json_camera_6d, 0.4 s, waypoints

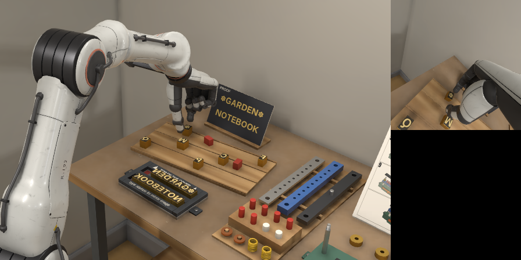R -27 -26 1610, -1 85 52, 43 -47 77, 21, tips 21 37 177, 21 96 178, 9 61 105, -14 57 94, -30 56 85. Base. Camera 870, 3 -86 -52
{"arm": {"position": [-0.027, -0.026, 1.610], "rotation": [-0.901, -0.232, 0.367, 0.434, -0.465, 0.772], "gripper": 0.021, "thumb": [0.021, 0.037, 0.177], "index": [0.021, 0.096, 0.178], "middle": [0.009, 0.061, 0.105], "ring": [-0.014, 0.057, 0.094], "little": [-0.030, 0.056, 0.085]}, "base": [0.000, 0.000, 0.000]}

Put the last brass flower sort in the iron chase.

{"arm": {"position": [-0.022, -0.033, 1.623], "rotation": [-0.908, -0.227, 0.352, 0.419, -0.485, 0.768], "gripper": 0.021, "thumb": [0.021, 0.036, 0.177], "index": [0.021, 0.096, 0.178], "middle": [0.009, 0.062, 0.105], "ring": [-0.014, 0.057, 0.094], "little": [-0.030, 0.056, 0.084]}, "base": [0.000, 0.000, 0.000]}
